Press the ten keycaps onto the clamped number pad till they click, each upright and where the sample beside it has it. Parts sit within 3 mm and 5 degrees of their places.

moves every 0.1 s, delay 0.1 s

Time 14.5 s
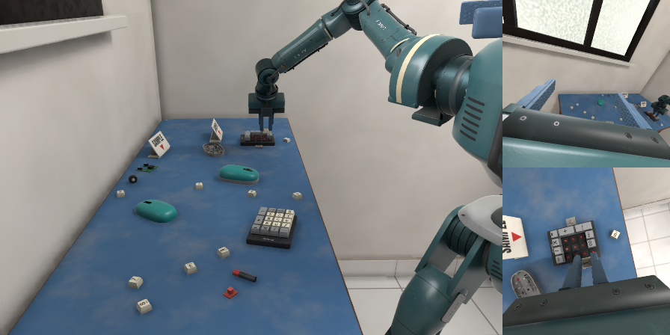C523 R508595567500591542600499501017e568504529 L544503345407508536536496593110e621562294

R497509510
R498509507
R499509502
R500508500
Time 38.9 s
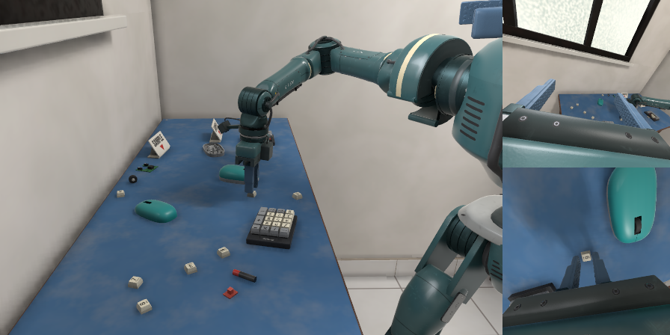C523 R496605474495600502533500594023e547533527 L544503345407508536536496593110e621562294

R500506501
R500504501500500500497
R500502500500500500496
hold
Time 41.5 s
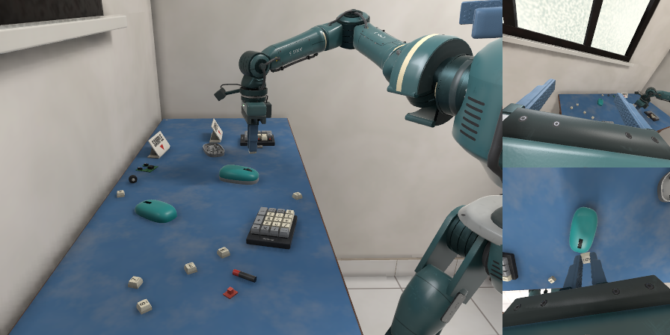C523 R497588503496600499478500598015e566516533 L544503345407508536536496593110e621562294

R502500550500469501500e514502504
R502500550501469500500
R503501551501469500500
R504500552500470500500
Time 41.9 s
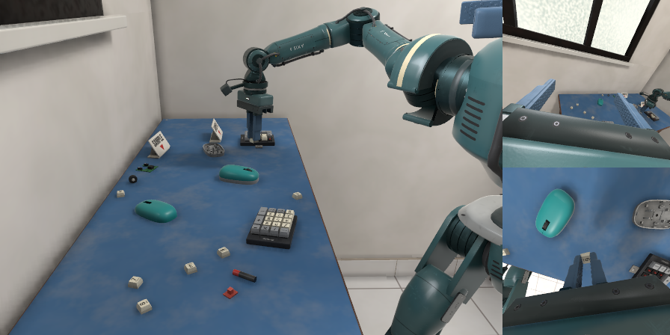C523 R498588525497600497438500579015e572515534 L544503345407508536536496593110e621562294

R504500552500470500500
R504500555501469500500
R503501558501469500500
R504504560500471500500
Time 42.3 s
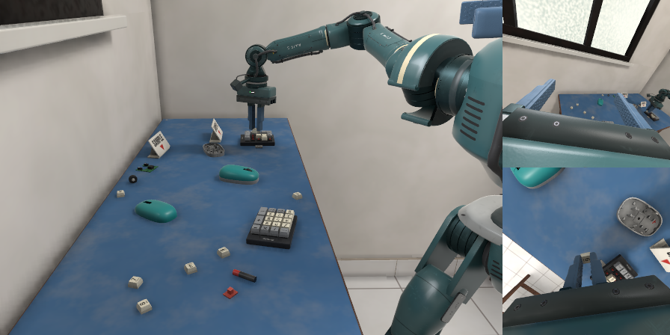C523 R500589545498600496413500550015e573518535 L544503345407508536536496593110e621562294

R504509559500474501500
R503514553501478501500
R502518543501483500500
R501518527501490500500
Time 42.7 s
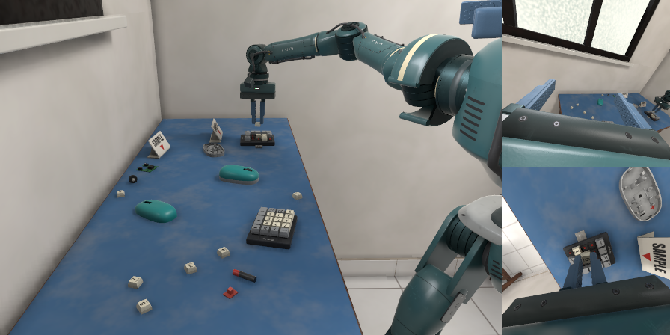C523 R502592572498600495400499508015e565525535 L545503345407508536536496593110e621562294

R500515512501495500500
R499508504
R499503501501500500500
hold
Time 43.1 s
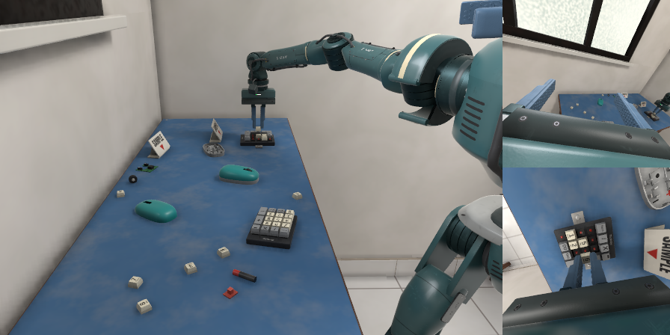C523 R502598580499600496400499498015e558531533 L544503345407508536536496593110e621562294

hold
R501502496500499500500
R501505493
R501507495
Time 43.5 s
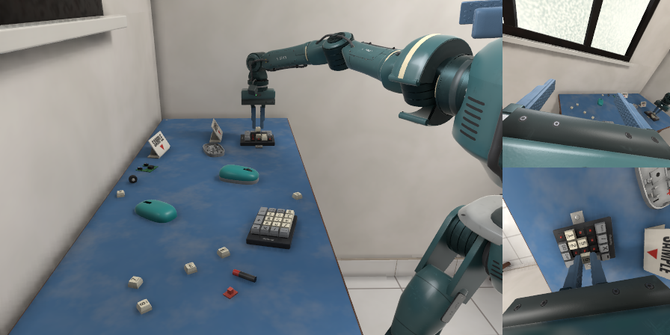C523 R502598579499600496400499498015e558530533 L544503345407508536536496593110e621562294

R500507498
R500506500
R500504500
R500502500
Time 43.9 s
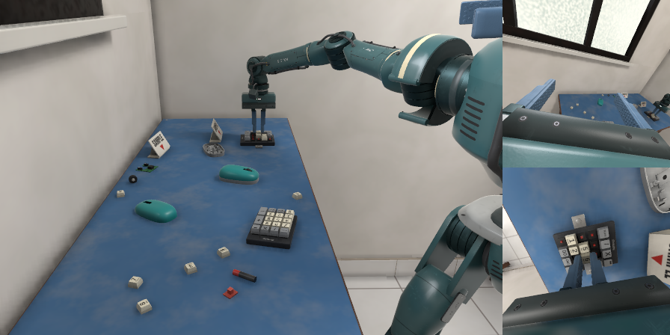C523 R503601578499600496400499498015e559530533 L544503345407508536536496593110e621562294

R500501500500500500515
R500501500500500500507
hold
R500500500500500500497
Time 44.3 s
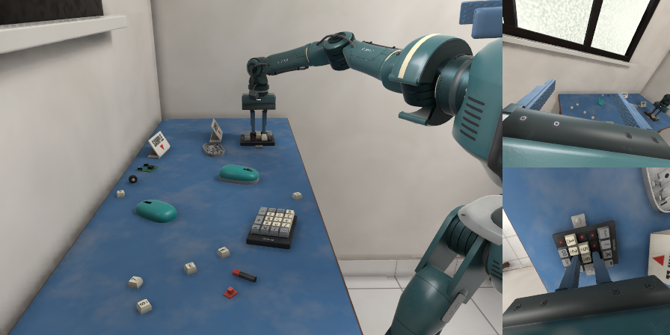C523 R503602578499600496400499498024e559530533 L544503345407508536536496593110e621562294

R500499500500500500507
R500496500
R500493500
R500494500
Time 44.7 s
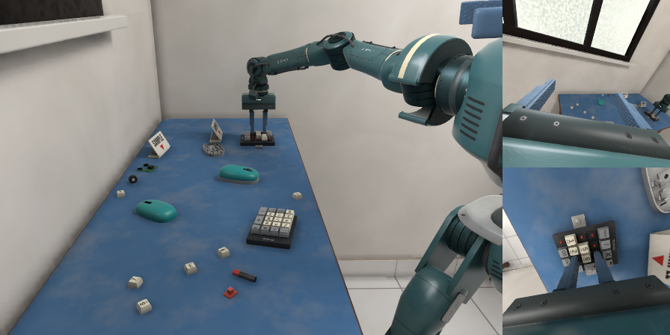C523 R502601578499600496400499498029e559530533 L544503345407508536536496593110e621562294

hold
hold
hold
R500501499500500500470
hold
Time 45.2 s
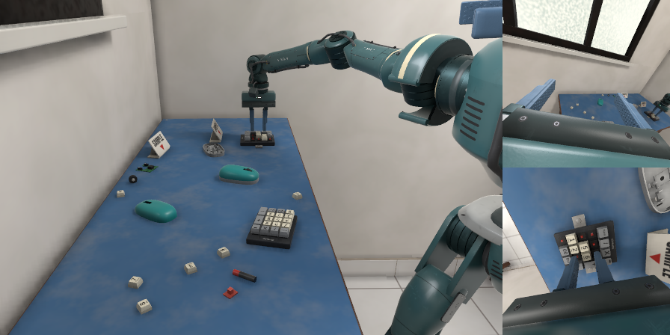C523 R502600578499600496400499498029e559530533 L544503345407508536536496593110e621562294

R500502499
R500504500
R500505500
R500505500
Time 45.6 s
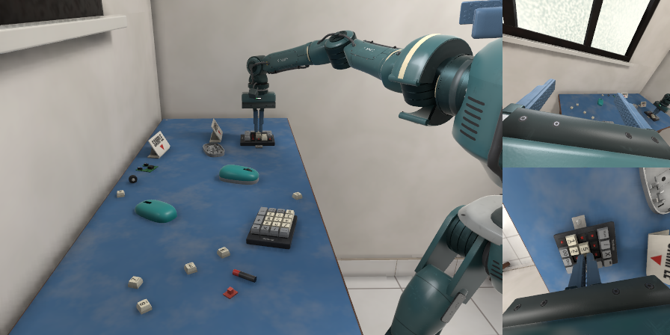C523 R503601578499600496400499498000e560530533 L544503345407508536536496593110e621562294

R500504500
R500504500
R500504500
hold
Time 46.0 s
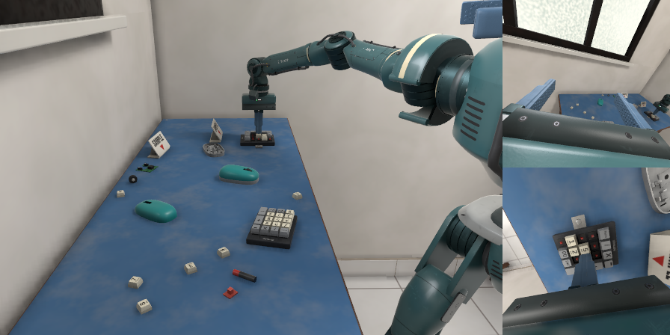C523 R503602578499600497400499498000e559530533 L545503345407508536536496593110e621562294

hold
R500497498499500499536e503503501
R499489495e506500502
R498477484499502500500e515489504
R497469471499504500500e521481504
